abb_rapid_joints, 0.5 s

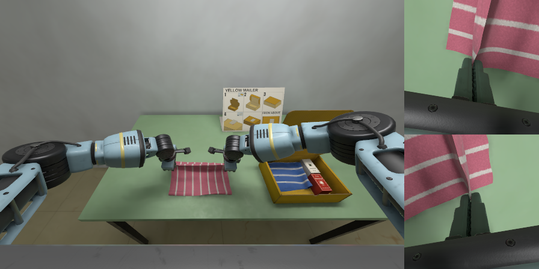R joints 99 22 -122 90 70 -54 -9, 514 -124 866, 28 -1 -96, 96 -4 28, 2. L joints 85 30 -101 89 61 -65 -24, 521 146 861, 27 -1 -96, -96 4 -27, 2. Torso joints 507. Base. Head 0 42. Camera 110 0 1439, 74 0 -67, 0 -100 0
T_ROB_R: MoveAbsJ [99.2,21.9,-121.6,89.7,70.2,-54.0,-8.8], vmax, fine, tool0;
T_ROB_R: g_MoveTo 2.2;
T_ROB_L: MoveAbsJ [84.7,29.7,-100.6,88.9,61.0,-64.9,-23.7], vmax, fine, tool0;
T_ROB_L: g_MoveTo 2.3;
Set_torso [507.2];
Set_base [0.0,0.0,0.0];
Set_head [0.0,42.0];

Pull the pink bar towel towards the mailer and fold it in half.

T_ROB_R: MoveAbsJ [93.5,18.8,-122.6,80.6,63.5,-48.9,-7.8], vmax, fine, tool0;
T_ROB_R: g_MoveTo 25.2;
T_ROB_L: MoveAbsJ [81.0,25.8,-102.5,79.4,55.8,-57.2,-24.0], vmax, fine, tool0;
T_ROB_L: g_MoveTo 26.3;
